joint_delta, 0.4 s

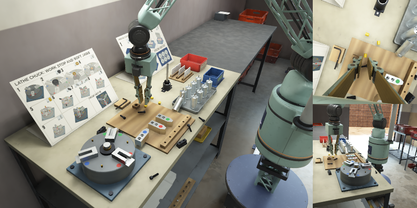R joints -35 39 105 -7 38 118, 656 407 74, 2 -8 -100, -97 -22 0, 20. Torso joints 77. Base. Camera 94 1133 701, 45 -67 -58, -83 -56 1

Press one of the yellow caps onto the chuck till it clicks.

R498503500494498509500 B500500500
